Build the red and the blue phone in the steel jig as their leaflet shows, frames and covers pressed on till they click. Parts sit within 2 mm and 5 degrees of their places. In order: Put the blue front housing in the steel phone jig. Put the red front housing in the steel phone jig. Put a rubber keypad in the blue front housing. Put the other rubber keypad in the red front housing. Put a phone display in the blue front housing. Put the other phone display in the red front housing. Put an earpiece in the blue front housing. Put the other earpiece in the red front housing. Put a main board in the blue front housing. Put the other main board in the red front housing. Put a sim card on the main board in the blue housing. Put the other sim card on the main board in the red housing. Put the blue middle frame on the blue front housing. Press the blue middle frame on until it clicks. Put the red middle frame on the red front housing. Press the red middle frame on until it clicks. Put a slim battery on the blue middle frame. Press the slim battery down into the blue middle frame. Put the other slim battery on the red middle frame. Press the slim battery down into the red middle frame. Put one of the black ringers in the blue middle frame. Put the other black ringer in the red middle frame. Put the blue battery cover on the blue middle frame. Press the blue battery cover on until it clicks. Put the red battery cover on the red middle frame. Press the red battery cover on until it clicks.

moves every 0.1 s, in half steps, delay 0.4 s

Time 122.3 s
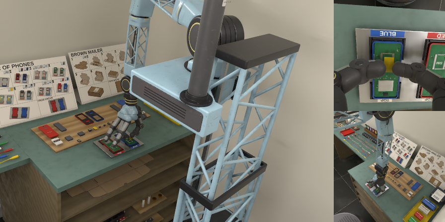C528 R485741618504599485428493431008t500483658i530617663m500514660r470620661e489558631

R502502501
hold
hold
hold
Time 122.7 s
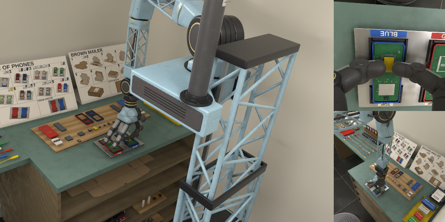C528 R485744619505599485428493431008t500483658i530617663m500514660r470620661e489561631

Ri500502498
Ri500501500m500499500
Rt500499500m500501500
hold
Rt500498500i500500501m500502500
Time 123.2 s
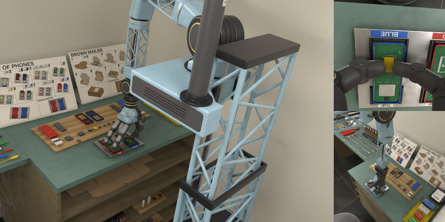C528 R485745619505599485428493431008t500483658i530617664m500514660r470620661e489561631

Rt500497500i500503498m500504500r500502498
Ri500505496r500503497
Rr500504497
Ri500505495
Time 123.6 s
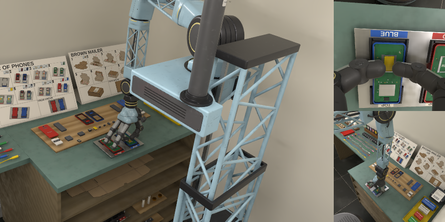C528 R485745619505599485428493431009t500482658i530618663m500515660r470620661e489561631

Ri500503497
Ri500503497
Ri500503497
hold
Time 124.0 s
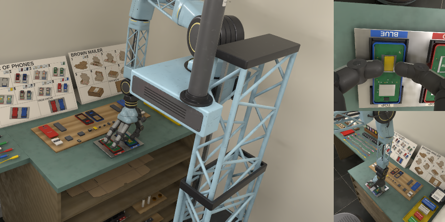C528 R485745619505599485428493431015t500480658i530622660m500518660r470625657e489561631

hold
R500488500t500497500i500503497m500503500
R497476501500502500500t500495500i500503497m500505500
R486466506503520504500i500503497
R469462513509542505500i500506494
R443462527515562505500
R423468533517576506500
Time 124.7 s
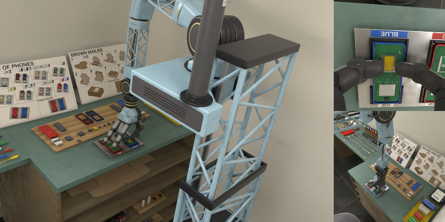C528 R485743619504599485428493431017t500479658i530619662m500519660r470624657e490558631

R411480538518582505500
R412488541520582501500
R417496534517574497500
R424500531515564497500
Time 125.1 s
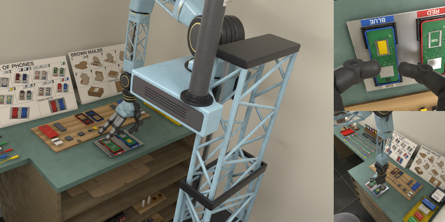C528 R476736623497600492409494458025t500475658i530618662m500523660r470624657e486550627

R435506530514558494500
R441510528514554494500
R441514524513552493500
R445516524511550492500
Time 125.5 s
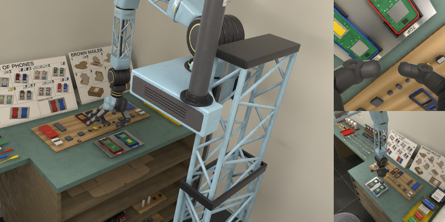C528 R459733631496600506401495513025t500475658i530619662m500523660r470624657e467550614

R451520522511546492500
R460526518509540491500
R475520510507526495500
R491508504504510497500
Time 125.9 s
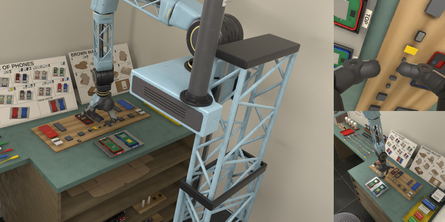C528 R446736636505599514414497551025t500475658i530619662m500523660r470624657e447557595

hold
hold
R499512497
R497522496500498500500
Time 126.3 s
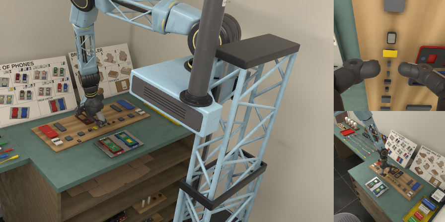C528 R439740639513598517429497570025t500475658i530619662m500523660r470624657e437566581

R499520497
hold
R500504500
R502508501
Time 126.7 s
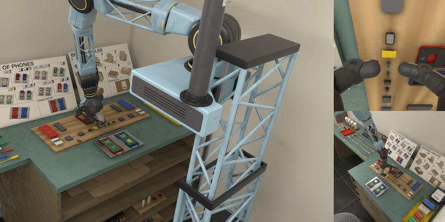C528 R439741639513598517429497570025t500475658i530619662m500523660r470624657e437569581

R501514503
R501514503
R501512503
hold
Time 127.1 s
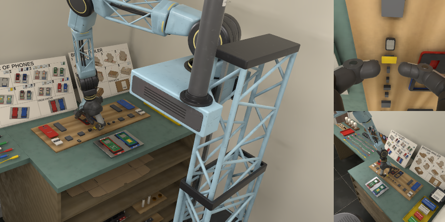C528 R439743639513598517428497570025t500475658i530619662m500523660r470624657e437570581

R502502501
hold
hold
hold
